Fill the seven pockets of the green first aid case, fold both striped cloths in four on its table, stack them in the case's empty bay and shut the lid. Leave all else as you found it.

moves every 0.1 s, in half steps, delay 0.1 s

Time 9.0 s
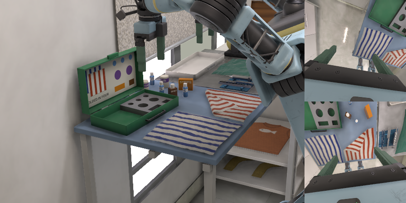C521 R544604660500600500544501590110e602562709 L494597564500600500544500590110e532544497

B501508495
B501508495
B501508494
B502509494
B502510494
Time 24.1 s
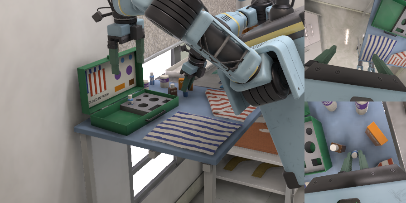C521 R525659678470593523560500580019e606588703 L477598559500600500553500585110e508544489

R500498500
R500482500
R500462500
R500438500
R496424500
R479430492e486464489
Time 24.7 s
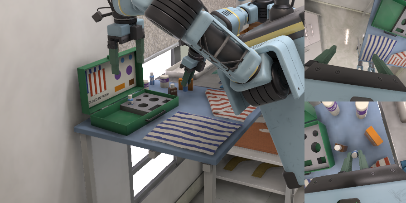C521 R525651678470593523560500580019e608584703 L477598559500600500553500585110e508544489

R458446482e461468478
R431472470e432478468
R412496462
R402500460
R404504461
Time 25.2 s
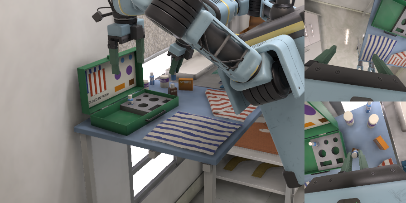C521 R511639671470593523560500580019e595578696 L477597559500600500553500585110e508544489

R404502461
R406502460
R414508463500500500500
R428516469
R454534482
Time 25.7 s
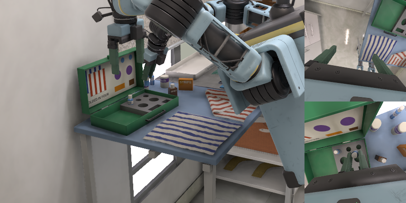C521 R485640660471593522560500580019e572581679 L477598559500600500553500585110e508544489

R479548492
R493548499
R498538501
R501520502
hold
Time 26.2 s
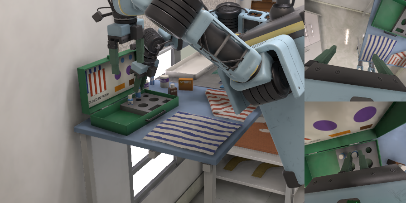C521 R478651657470593522560500580019e566588673 L477598559500600500553500585110e508544489

hold
R500500500
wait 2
R498502501
R498504501
R500510500
R500514500
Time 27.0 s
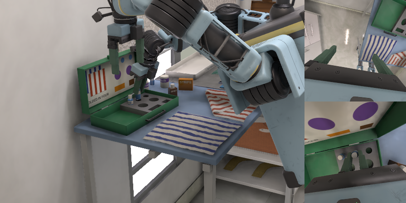C521 R478652657470593522560500580019e566589673 L477598559500600500553500585110e508544489

R500516500
R500516500
R500516500
R500516500
R500512500
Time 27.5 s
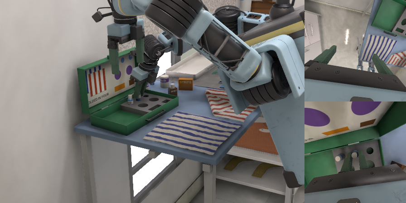C521 R478656657470593522560500580019e566591673 L477598559500600500553500585110e508544489

R500506500
R500502500
hold
hold
R500502500500500500509
hold
